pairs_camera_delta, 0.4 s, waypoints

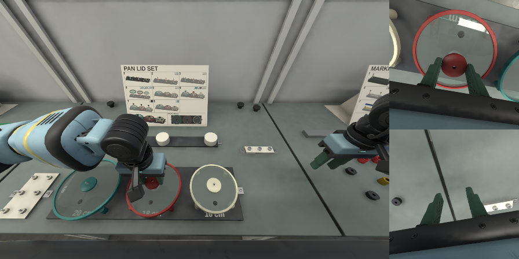R 405 111 406, 0 70 72, -100 0 1, 44. L -134 160 408, 0 70 72, -100 0 0, 46. Base. Head 0 46. Camera 495, 0 -70 -72

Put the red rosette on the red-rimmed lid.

R: position x=+0 y=+0 z=+0 rotation rx=+0.0 ry=-0.5 rz=+0.6 | L: position x=-1 y=+7 z=+7 rotation rx=+0.0 ry=+0.1 rz=-0.1 grip=-10 | base forward=+0 left=+0 turn_left=+0.0
